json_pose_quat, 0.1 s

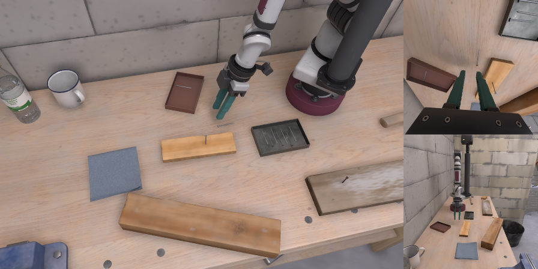R 195 251 935, 20 23 -95, -74 68 1, 26. Camera -50 730 1629, 29 -46 -84, -84 -54 1
{"arm": {"position": [0.195, 0.251, 0.935], "rotation": [0.141, -0.397, 0.904, 0.068], "gripper": 0.026}}

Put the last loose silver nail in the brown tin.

{"arm": {"position": [0.174, 0.254, 0.936], "rotation": [0.141, -0.415, 0.896, 0.071]}}
